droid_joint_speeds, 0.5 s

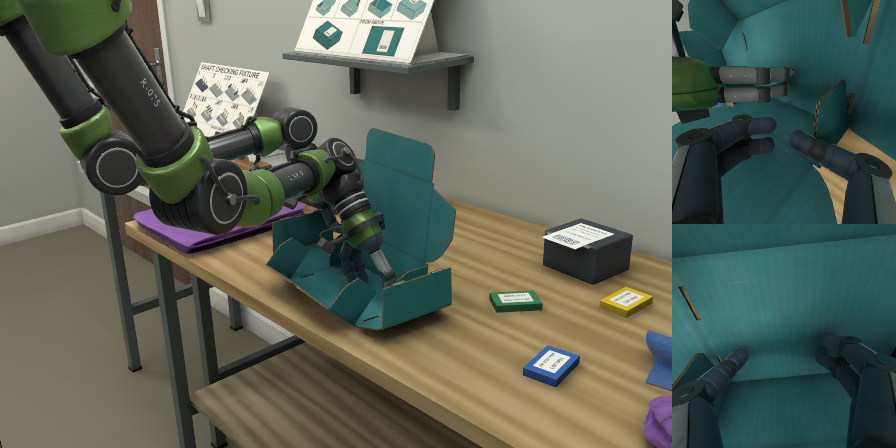R joints -28 23 65 -38 -98 -61, 582 -42 20, 17 3 -98, -1 100 3, 77, tips 0 -48 145, 12 48 146, -12 42 147. L joints -6 15 83 4 -83 -85, 610 63 83, 19 -72 -67, 19 70 -69, 13, tips 0 14 128, 12 -16 130, -12 -16 130. Torso joints 676. Base. Camera -68 -1004 575, 48 80 -35, 85 -53 -4

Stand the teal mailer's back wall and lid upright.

[0.00, 0.00, 0.00, 0.00, 0.00, 0.00, 0.40, 0.000, -0.007, 0.000, 0.000, 0.005, 0.000, 0.000, 0.007, 0.000, 0.00, -0.01, 0.01, 0.00, 0.00, 0.00, 0.84, 0.000, 0.008, 0.004, 0.000, 0.000, 0.000, 0.000, 0.000, 0.000, 0.000, 0.000, 0.000, 0.000]
